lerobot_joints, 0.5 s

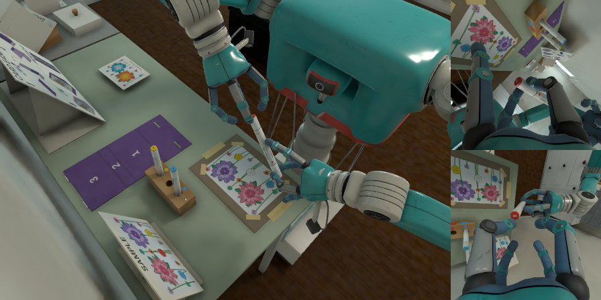R joints 107 43 -64 84 125 -76 13, 456 8 335, -9 56 -82, 59 69 41, 44, tips 0 -29 123, 28 0 123, 0 28 123, -29 0 123. L joints 50 59 -34 120 -79 52 61, 432 96 194, 14 -86 -49, 99 11 8, 9, tips 0 10 122, 81 0 120, 0 -13 122, -79 0 121. Torso joints 329. Base. Camera 766 254 740, -43 -41 -80, -72 70 3
{"right_j1.pos": 106.8, "right_j2.pos": 43.3, "right_j3.pos": -64.3, "right_j4.pos": 83.8, "right_j5.pos": 124.8, "right_j6.pos": -76.0, "right_j7.pos": 12.8, "right_grip.pos": 35, "right_thumb_x.pos": 0.0, "right_thumb_y.pos": -28.8, "right_thumb_z.pos": 123.1, "right_index_x.pos": 28.4, "right_index_y.pos": 0.0, "right_index_z.pos": 123.3, "right_middle_x.pos": 0.0, "right_middle_y.pos": 28.5, "right_middle_z.pos": 123.3, "right_ring_x.pos": -28.8, "right_ring_y.pos": 0.0, "right_ring_z.pos": 123.5, "left_j1.pos": 49.9, "left_j2.pos": 58.9, "left_j3.pos": -33.6, "left_j4.pos": 120.4, "left_j5.pos": -78.8, "left_j6.pos": 51.5, "left_j7.pos": 61.4, "left_grip.pos": 7, "left_thumb_x.pos": 0.0, "left_thumb_y.pos": 9.6, "left_thumb_z.pos": 122.4, "left_index_x.pos": 80.9, "left_index_y.pos": 0.0, "left_index_z.pos": 120.1, "left_middle_x.pos": 0.0, "left_middle_y.pos": -12.9, "left_middle_z.pos": 122.3, "left_ring_x.pos": -79.2, "left_ring_y.pos": 0.0, "left_ring_z.pos": 120.5, "t1.pos": 328.8, "forward.pos": 0.0, "left.pos": 0.0, "turn_left.pos": 0.0}

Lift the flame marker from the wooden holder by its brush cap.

{"right_j1.pos": 106.8, "right_j2.pos": 43.4, "right_j3.pos": -64.3, "right_j4.pos": 83.9, "right_j5.pos": 124.9, "right_j6.pos": -76.1, "right_j7.pos": 12.7, "right_grip.pos": 35, "right_thumb_x.pos": 0.0, "right_thumb_y.pos": -28.9, "right_thumb_z.pos": 123.1, "right_index_x.pos": 28.5, "right_index_y.pos": 0.0, "right_index_z.pos": 123.3, "right_middle_x.pos": 0.0, "right_middle_y.pos": 29.1, "right_middle_z.pos": 123.4, "right_ring_x.pos": -29.0, "right_ring_y.pos": 0.0, "right_ring_z.pos": 123.4, "left_j1.pos": 47.8, "left_j2.pos": 59.9, "left_j3.pos": -31.9, "left_j4.pos": 120.0, "left_j5.pos": -76.1, "left_j6.pos": 50.0, "left_j7.pos": 64.5, "left_grip.pos": 0, "left_thumb_x.pos": 0.0, "left_thumb_y.pos": -12.5, "left_thumb_z.pos": 107.3, "left_index_x.pos": 84.8, "left_index_y.pos": 0.0, "left_index_z.pos": 117.0, "left_middle_x.pos": 0.0, "left_middle_y.pos": 18.3, "left_middle_z.pos": 98.1, "left_ring_x.pos": -78.9, "left_ring_y.pos": 0.0, "left_ring_z.pos": 120.7, "t1.pos": 328.8, "forward.pos": 0.0, "left.pos": 0.0, "turn_left.pos": 0.0}
